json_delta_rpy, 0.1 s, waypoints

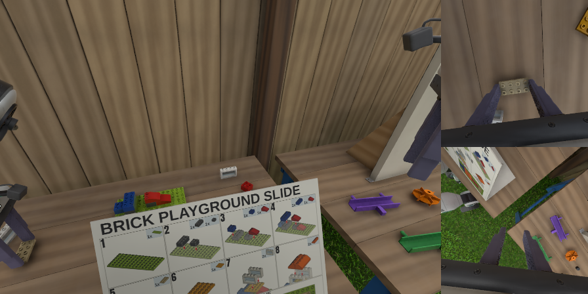R 481 -304 323, 0 0 -100, 91 -41 0, 38. L 401 555 31, 0 0 -100, -90 -43 0, 63. Base. Camera 158 10 552, 83 9 -56, 11 -99 0

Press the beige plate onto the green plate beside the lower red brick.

{"right": {"position": {"x": 0.0, "y": -0.4, "z": -0.1}, "rotation": {"roll": -0.1, "pitch": -0.1, "yaw": 0.6}}, "left": {"position": {"x": 47.5, "y": -69.0, "z": 38.4}, "rotation": {"roll": -0.3, "pitch": -0.1, "yaw": 0.0}, "grip": 0.41}}
